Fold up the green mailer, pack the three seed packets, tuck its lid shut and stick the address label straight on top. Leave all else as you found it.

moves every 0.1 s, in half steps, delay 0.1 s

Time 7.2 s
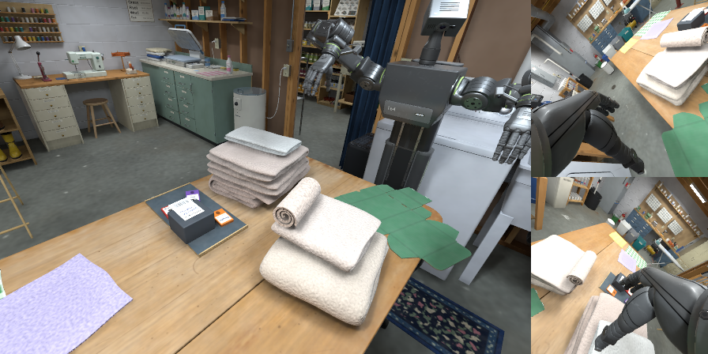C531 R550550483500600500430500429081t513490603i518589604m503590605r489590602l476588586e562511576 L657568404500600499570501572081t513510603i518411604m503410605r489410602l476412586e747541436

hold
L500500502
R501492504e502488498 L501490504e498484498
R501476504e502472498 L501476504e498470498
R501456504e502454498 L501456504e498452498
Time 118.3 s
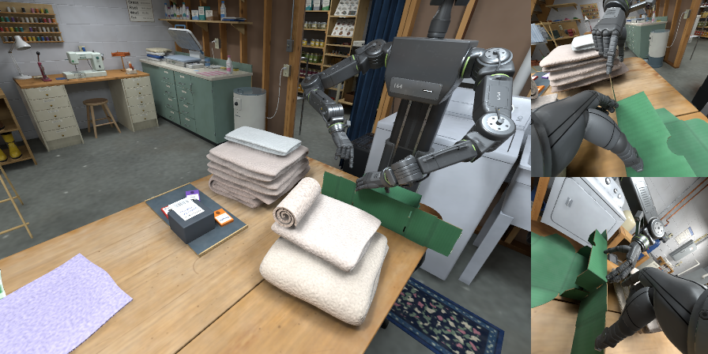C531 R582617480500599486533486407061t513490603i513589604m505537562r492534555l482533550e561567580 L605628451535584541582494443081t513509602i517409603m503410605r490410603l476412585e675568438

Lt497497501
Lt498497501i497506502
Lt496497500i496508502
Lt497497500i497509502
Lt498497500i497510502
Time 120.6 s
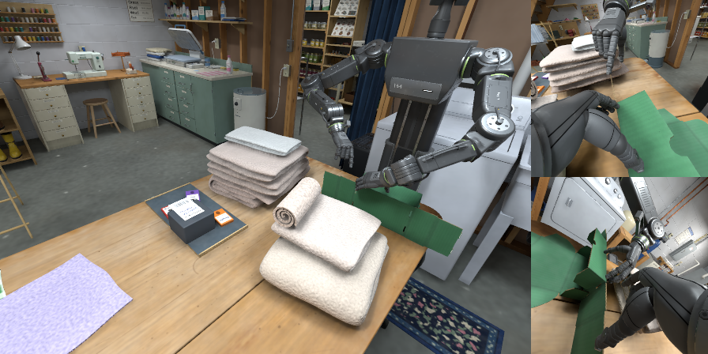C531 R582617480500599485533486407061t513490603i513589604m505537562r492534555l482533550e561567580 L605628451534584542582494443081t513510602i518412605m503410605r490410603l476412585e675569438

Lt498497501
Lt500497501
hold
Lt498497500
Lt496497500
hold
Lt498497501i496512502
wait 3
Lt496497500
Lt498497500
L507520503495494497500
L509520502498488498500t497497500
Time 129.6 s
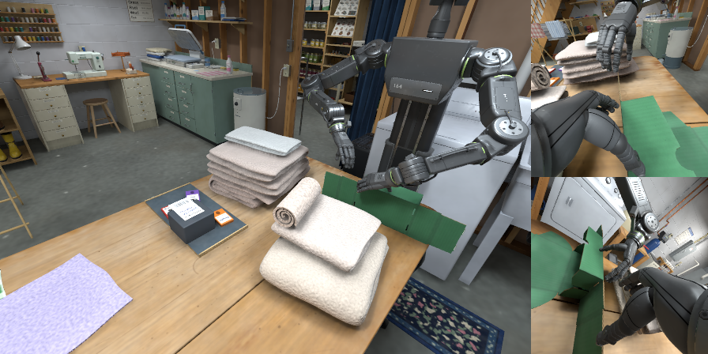C531 R583617480498599485534487407074t513497605i518582606m503584605r490584602l476583588e561568579 L607629453527584546590494458081t513514601i517411604m503410605r490410603l476412585e684570436

R623500475496498543500t500503500i500497500m500495500r500495500l500497501
R624502465497500547500t500504500i500498500m500500501r500497500l500496501
R608514457501504549500t500510500i500494500m500501500
R585528452505508546500t500501500i499500500m500499500 Lt499493502
R560540452507510537500i500501500m500497500
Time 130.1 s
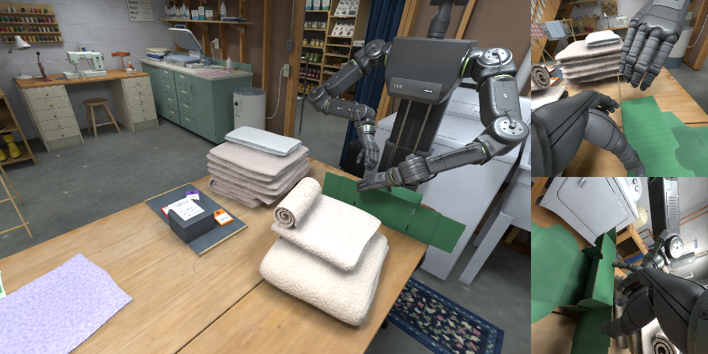C531 R604617474472595484538496407054t513508605i518573605m503576606r490574602l477575591e571581568 L607629453527585546590494458081t513513601i517411604m503410605r490410603l476412585e684570436

R536548463505508526500i500501500e544528433
R518544478503506514500
R506530491
hold
hold
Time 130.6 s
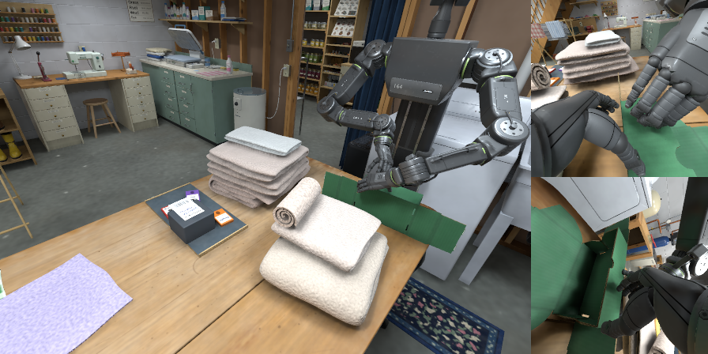C531 R611625468455588489533505406054t513506605i518573605m503573606r490574602l477575591e580587555 L607629452527584546590494458081t514513601i517411604m503410605r490410603l476412585e684570436

R500504500
R500508500
R500512500
R500516502
R500516502 L503510506
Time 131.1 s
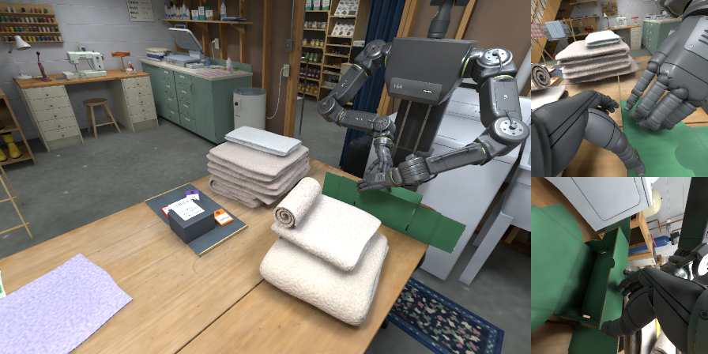C531 R611626467455588489533505406054t513506605i518573605m503573606r490574602l477575591e580588555 L607630453527584546590494458081t514513601i517411604m503410605r490410603l476412585e684571436

L503504506t497493502
Ri500501500 L503496504
L501488504
Ri501501500 L498480500t500496501
R496506501 L496474499t501499501
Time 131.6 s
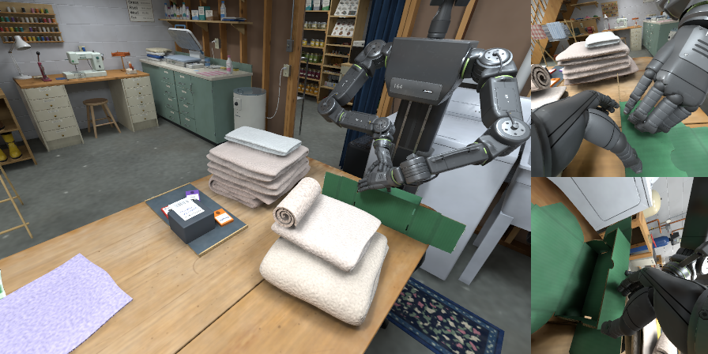C531 R611627467455588488533504406054t513506605i517572605m503573606r490574602l477575591e580588556 L607629453526585547591495458081t511508602i517411604m503410605r490410603l476412585e685571435

R496506499i502501500 L499474494500498502500t503503501
R493506495 L512480490503500507500t501504500
R493506493 L521488490504500509500t501503500
R493506493 L519494492t499501500
R493506493 L511498496
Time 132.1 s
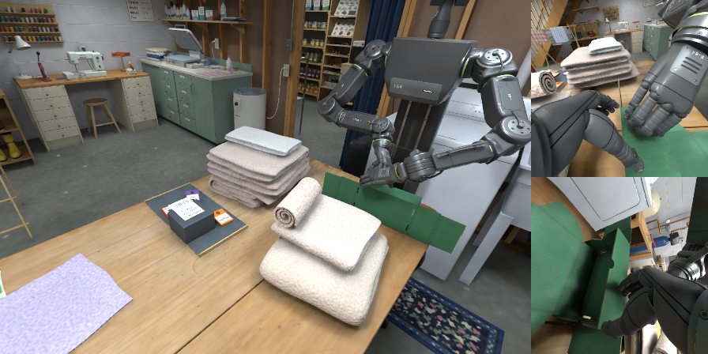C531 R611627467455588488533504406054t513506605i517572605m503573606r490574602l477575591e580588556 L608624452524585548591498459081t513510603i517411604m503410605r490410603l476412585e688569434

hold
R493508497i502502501
Lt501501500
Ri502503501
hold
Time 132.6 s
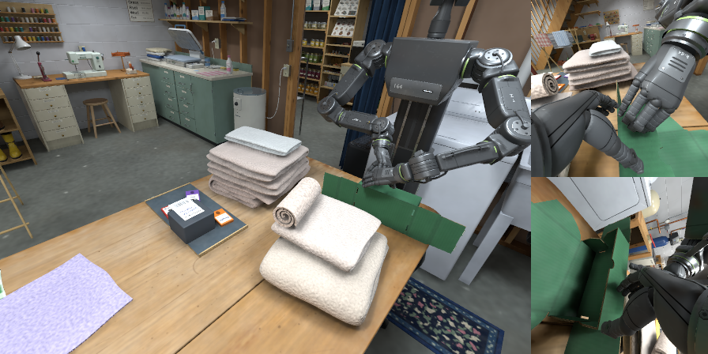C531 R610626466455588488533503406054t513506605i517572606m503573606r490574602l477575591e580587555 L610624451522585548591500459081t512510603i517411604m503410605r490410603l476412585e690569433

R498510502i503503500
hold
hold
Ri503503500
hold
L500500502
Ri502504500
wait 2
L504508509491490496500
L505514515484480491500e522482486
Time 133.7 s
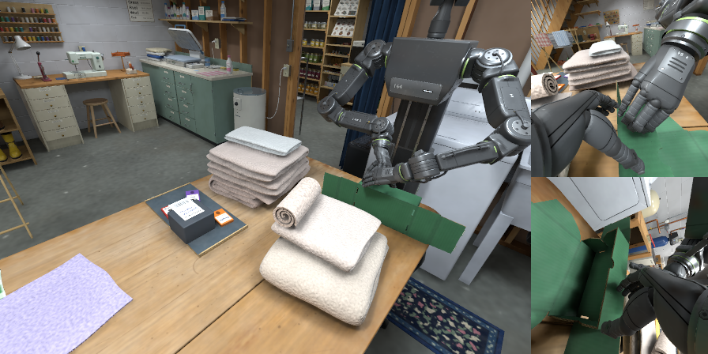C531 R610626466455588487533503406054t513506605i518572605m503573606r490574602l477575591e580587555 L609623451522585548591500459081t513511603i517411604m503410605r490410603l476412585e690569433

L505520517486480490500
L504522511
Ri503504500 L501522504
L500520502
R498506500 L500518500
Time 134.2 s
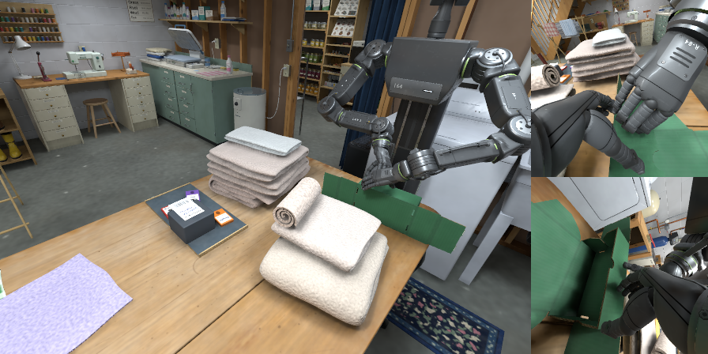C531 R610626466455588488533503406054t513506605i518572605m503573606r490574602l477575591e580587555 L610627453522587544594493468081t513511603i517411604m503410605r490410603l476412585e692568432

R498504500 L500518500
R498498500i502505500 L500518500
R499490504 L502520502
R495472515502500500500
R488458533501498496500i500502500 L501516506497500496500i497502501
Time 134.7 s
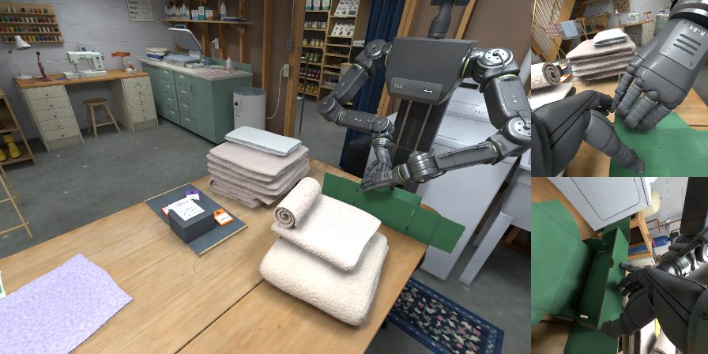C531 R610625466455588488533504406056t513506605i520576605m503573606r490574602l477575591e580587555 L610629453520587545595494468081t514511603i520409603m503410605r490410603l476412585e692570433

R476452547497496484500i498497500 L501514506t498499500
R468458555494492471500i498496500 Li496503501
R458466557493490461500 Lt497499500i495503501
R447476553494490456500 Li495504501
R425488543497492454500 Lt497498501i494504501
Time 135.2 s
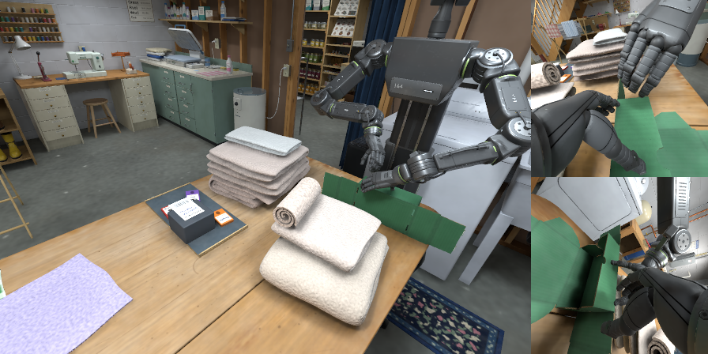C531 R605617475469594485537497407054t513506605i518573605m503573606r490574602l477575591e572582565 L610629453520587545595494468081t514512603i521410604m503410605r490410603l476412585e692570433

R402496531500494455500 Lt497497501
R386502519502498459500 Lt497497501i494504501
R386504511504500465500 Lt497497501i494504501
R416502506503502475500 Li494505501
R452500503501502486500 Lt497496501i494505501
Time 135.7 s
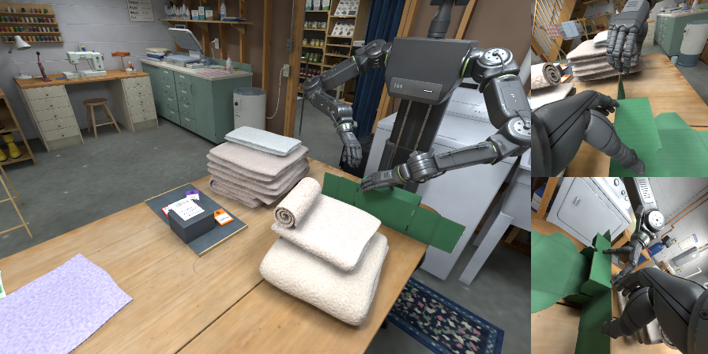C531 R587617480496599485538488408054t513506605i518573605m503573606r490574602l477575591e562570578 L610629453520587545595495469081t513512603i519410604m503410605r490410603l476412585e692570433

R482500501 Li494506501
Li494507501
Li494508502
Lt499495501i495510502
Re502504500 Li495512503
Re517528505 Li495513503
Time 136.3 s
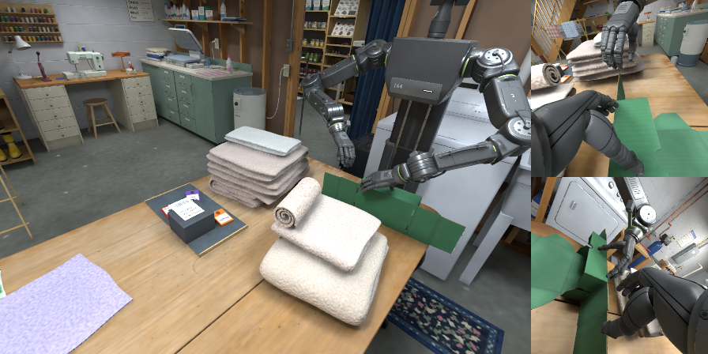C531 R583616480500599485537486408054t513506605i518573605m503573606r490574602l477575591e561567579 L610628453520587545595495468081t512512603i518410603m503410605r490410603l476412585e692570433

Re534550508 Lt499494502i495514503
Re550568509 Li495515503
Re560576505
Re569578499 Lt500494501
Re576580494
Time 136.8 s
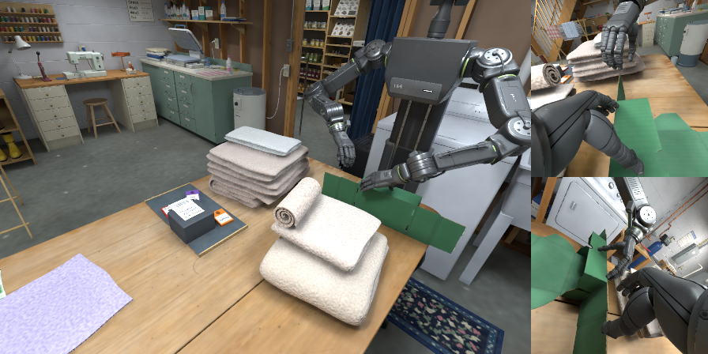C531 R583616480501599485537486408054t513506605i518573605m503573606r490574602l477575591e567576581 L609628453520587545595495468081t512511603i517411604m503410605r490410603l476412585e692570433

Re577574488
Lt499494502
Lt499494502i496514503
hold
Lt499494501
